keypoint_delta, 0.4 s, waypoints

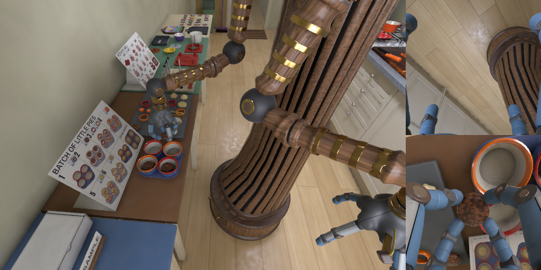R -203 749 731, 0 100 1, -87 0 -49, 50, tips 0 -35 178, 34 0 179, 0 34 178, -34 0 178. L 431 618 192, 0 100 0, -100 0 -10, 195, tips 0 110 179, 110 0 179, 0 -110 179, -110 0 179. Base. Camera 841, -1 72 70, 100 1 0

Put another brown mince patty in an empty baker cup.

R532501446489500491515501505t500505498i493500497m499494497r506500498 L501500501498498502498501496 B500500500
